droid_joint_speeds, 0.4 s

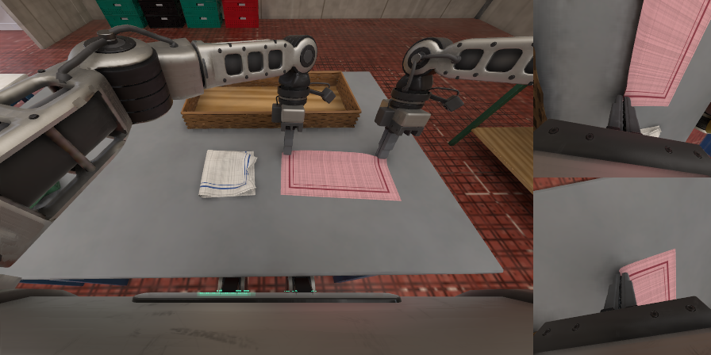R joints 103 51 -118 88 -70 88 -56, 426 -304 822, -31 1 -95, -95 5 31, 2. L joints 88 -5 -96 55 107 -93 -34, 440 -56 821, -31 1 -95, -95 5 31, 2. Torso joints 312. Base. Head 0 56. Camera 111 0 1173, 56 0 -83, 0 -100 0

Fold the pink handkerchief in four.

[0.07, -0.01, 0.05, -0.03, 0.02, 0.09, -0.12, 0.74, 0.09, 0.01, 0.06, -0.01, 0.03, -0.09, 0.10, 0.74, 0.000, 0.000, 0.000, 0.000, 0.00, 0.00]
